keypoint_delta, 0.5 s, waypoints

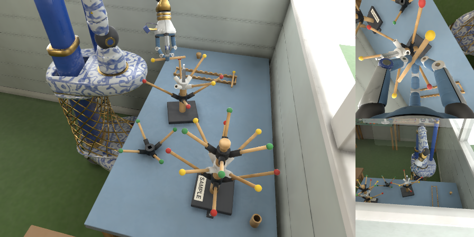R -40 562 922, 7 87 -49, -13 50 86, 4, tips 0 -15 146, 5 5 145, -6 5 144. Base. Camera 819, 1 71 70, 100 -1 0

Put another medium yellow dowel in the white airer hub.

R481513392515471471492467448t500518490i486487489m515489489 B500500500
